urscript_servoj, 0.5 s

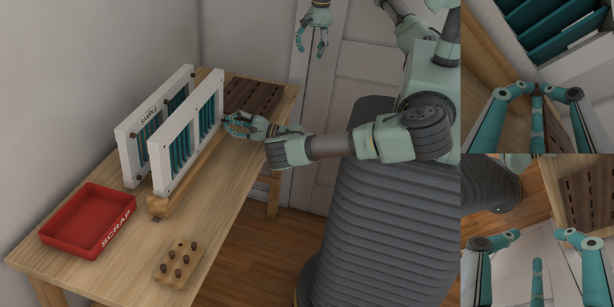R joints 122 55 -96 117 -108 123 -110, 394 -271 268, 0 0 -100, 64 -77 0, 62, tips 0 -39 147, 33 19 146, -34 20 147. L joints 64 -1 -111 80 12 -112 -30, 624 -68 38, 100 1 2, -2 0 100, 9, tips 0 12 146, 11 -7 146, -11 -7 146. Torso joints 341. Base. Camera 181 1078 847, 28 -74 -61, -93 -37 2
servoj([2.1207, 0.9626, -1.6763, 2.0396, -1.8825, 2.1544, -1.9127]) # right
rq_move(144) # right
set_thumb([0.000, -0.039, 0.147]) # right
set_index([0.033, 0.019, 0.146]) # right
set_middle([-0.034, 0.020, 0.147]) # right
servoj([1.1083, -0.0175, -1.9432, 1.3931, 0.2014, -1.9601, -0.5247]) # left
rq_move(238) # left
set_thumb([0.000, 0.012, 0.146]) # left
set_index([0.011, -0.007, 0.146]) # left
set_middle([-0.011, -0.007, 0.146]) # left
set_torso([0.341])
set_base([0.000, 0.000, 0.0000])

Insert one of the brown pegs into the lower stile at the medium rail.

rq_move(143) # right
set_index([0.033, 0.020, 0.146]) # right
servoj([1.1183, -0.0218, -1.9495, 1.3670, 0.1976, -1.9289, -0.5264]) # left
rq_move(228) # left
set_thumb([0.000, -0.010, 0.133]) # left
set_index([-0.016, 0.010, 0.125]) # left
set_middle([0.015, 0.010, 0.125]) # left
set_base([0.000, 0.000, -0.0001])
